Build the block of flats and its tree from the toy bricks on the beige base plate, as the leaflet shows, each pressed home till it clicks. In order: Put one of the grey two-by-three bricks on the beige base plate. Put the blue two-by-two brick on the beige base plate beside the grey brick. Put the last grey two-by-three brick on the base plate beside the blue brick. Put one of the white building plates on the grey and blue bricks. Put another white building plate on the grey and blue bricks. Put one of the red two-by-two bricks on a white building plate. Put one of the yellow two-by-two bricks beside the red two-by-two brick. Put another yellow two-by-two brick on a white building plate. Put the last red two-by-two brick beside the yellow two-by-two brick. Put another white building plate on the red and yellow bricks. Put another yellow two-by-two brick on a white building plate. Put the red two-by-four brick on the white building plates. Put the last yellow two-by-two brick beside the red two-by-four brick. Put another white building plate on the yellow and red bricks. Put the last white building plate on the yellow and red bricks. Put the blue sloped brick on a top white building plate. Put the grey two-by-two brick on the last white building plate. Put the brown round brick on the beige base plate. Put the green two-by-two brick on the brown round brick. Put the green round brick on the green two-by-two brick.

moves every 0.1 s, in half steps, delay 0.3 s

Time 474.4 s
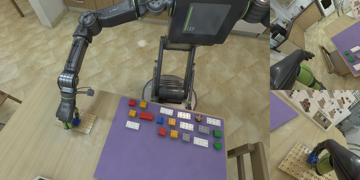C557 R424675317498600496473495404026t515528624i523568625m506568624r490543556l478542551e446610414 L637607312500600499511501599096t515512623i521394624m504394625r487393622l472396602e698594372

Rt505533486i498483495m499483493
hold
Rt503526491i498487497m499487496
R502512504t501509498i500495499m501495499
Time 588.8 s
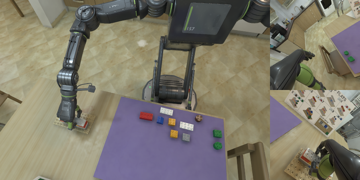C557 R429669314501600493479493402014t517527607i518566607m506545563r490543556l478542551e444603413 L637607313500600499511501599096t515512623i521394624m504394625r487393622l472396602e698593372

R504546502
Rt500509498
R502542502
hold
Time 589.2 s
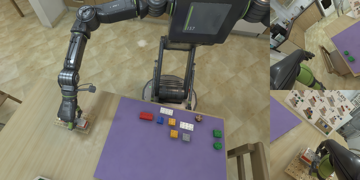C557 R429670314501600492479492403014t517527605i518567606m506545563r490543556l478542551e445604413 L638607313500600499511501599096t515512623i521394624m504394625r487393622l472396602e698593372

hold
R502526502t501507499i501492499
R502514502t500502500i500497500
R504506502t500499500i500501500
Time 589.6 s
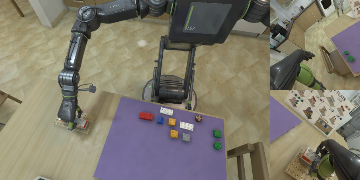C557 R429670314501600491479492403014t517527604i518567605m506545563r490543556l478542551e445604413 L638607313500600499511501599096t515512623i521394624m504394625r487393622l472396602e698593372

R504500502498500500500t500496501i500503500
R504496502i500503500
R502492502t500497500
R502486500
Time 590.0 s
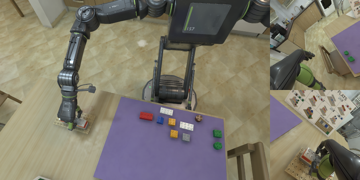C557 R429670314501600493479494402014t517527605i518567605m506545563r490543556l478542551e444603413 L637607312500600500511500599096t515512623i521394624m504394625r487393622l472396602e698594372

R500478500t499499499i499502501m500499504r500500503l500499503
R500466502t499499501i499502502m500498507r500499504
R502458502t499498501i499502502m500498507r500498507l501498506
R502464502m500500506l500499504
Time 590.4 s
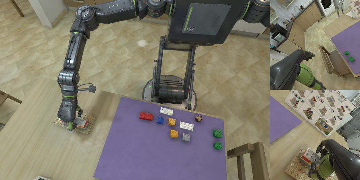C557 R429669314501600492479492402020t517523605i518570605m506545563r490543556l478542551e444603414 L637607312500600500511500599096t515512623i521394624m504394625r487393622l472396602e698593372

R500476502m500501504r500500504l500500503
R500488502m500501503r500500502l500500502
R502494502r500500502
Rm500500501
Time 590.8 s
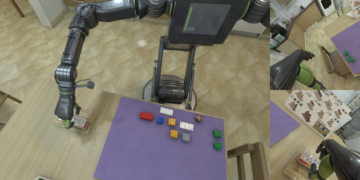C557 R429662314501600492479492402022t516521606i517572607m506543571r490541563l478540556e444601416 L637607312500600500511500599096t515512623i521394624m504394625r487393622l472396602e698593372

Rr500500501l501500501
Ri500501501
Rt501498504i500504506m500500504
Rt502490514i501514515m499505523
Rt501479517i503525516m499528544
Rt499472512i506526509m500552543
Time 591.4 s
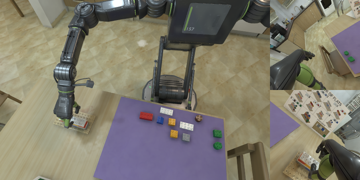C557 R429660314501600492479492402023t516521606i517573608m506543574r490541566l479540559e444601416 L637607312500600500511500599096t515512623i521394624m504394625r487393622l472396602e698593372

Rt500479504i506514502m501554525l500499501
Rt498488499i504506499
Rm501516500
hold
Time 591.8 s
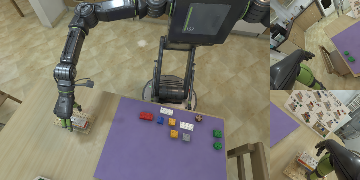C557 R429660315501600492479492402082t517495624i521603625m505581623r490541566l479540559e444601416 L637607312500600500511500599096t515512623i521394624m504394625r487393622l472396602e698593372

hold
hold
hold
hold
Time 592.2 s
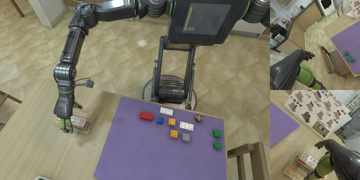C557 R429660314501600492479492402096t515488623i523605624m506606625r490541566l479539560e444601416 L637607312500600500511500599096t515512623i521394624m504394625r487393622l472396602e698593372

R506486501t500504501i500497501m500497500
R516476502t500517501i500485501m500487500
R547478505
R579488505t499513500i500489499m500488500
R599498504502500502500t499513500i500490500m500488500
R607504506t500515500i500488500m500488500
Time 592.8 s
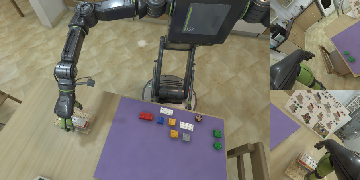C557 R434657315501600492479492402077t516502624i523592626m506595625r490541566l479539560e443600417 L637607312500600500511500599096t515512623i521394624m504394625r487393622l472396602e698593372

R612508507502500500500t500508500i500488500m500488500
R612510507t500504500i500495500m500489500e505506473
R609508505502500500500t500502500i500495500m500495500
R609506505m500496500
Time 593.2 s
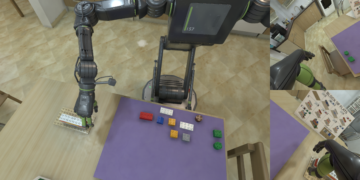C557 R454658315501600493480494402051t515516624i523580625m506583625r490541566l479539560e444600417 L637607312500600500511500599096t515512623i521394624m504394625r487393622l472396602e698593372

R610508507502500500500t500499500i500499500m500499500
R609508505502498500500t500505499i500498499m500496499l500501499
R609508505502498500500t500500499i501500500m500500501l500501500
R609508505502500500500t500506500i500497500m500498500l500500499
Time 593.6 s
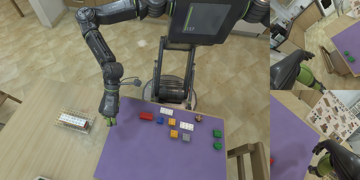C557 R478661316501600495480495402041t515518624i523574625m506575625r490541566l479539560e445603411 L637607312500600500511500599096t515512623i521394624m504394625r487393622l472396602e698593372

R610508507502500500500t500500501i500500501m500501501l501500500e538526427
R610508507502500502500m500501500e543528424
R609508505502500502500t500498500i500501500l500500501e553534423
R608510508e562534426
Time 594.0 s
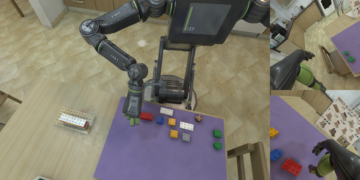C557 R506664317501600497480497402036t515522624i523573625m506573625r490541566l479539559e452611394 L637608312500600500511500599096t515512623i521394624m504394625r487393622l472396602e698593372

R607508506502498500500
R601508504502498500500
R581510505
R555512506
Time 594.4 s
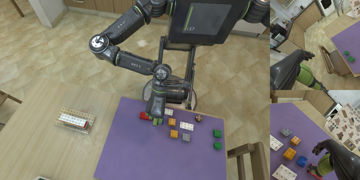C557 R527666318500600498480499402039t515520624i523573625m506574626r490541566l479539560e461616381 L637607312500600500511500599096t515512623i521394624m504394625r487393622l472396602e698593372

R529510505
R510508503
hold
hold
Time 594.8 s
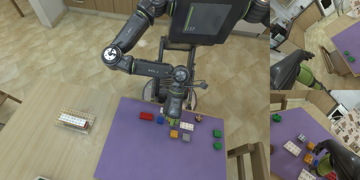C557 R543669319500600500481500402039t515520624i524574625m506574626r490541566l479539560e475623370 L637608312500600500511500599096t515512623i521394624m504394625r487393622l472396602e698593372

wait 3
R496498502
hold
R496498502
hold
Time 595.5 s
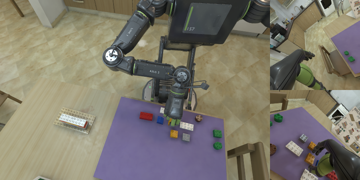C557 R544669319500600500481500402039t515520624i524574625m506574626r490541566l479539560e476624370 L637608312500600500511500599096t515512623i521394624m504394625r487393622l472396602e698593373

hold
R500504498
R499512494502500500500
R497522492e504502498
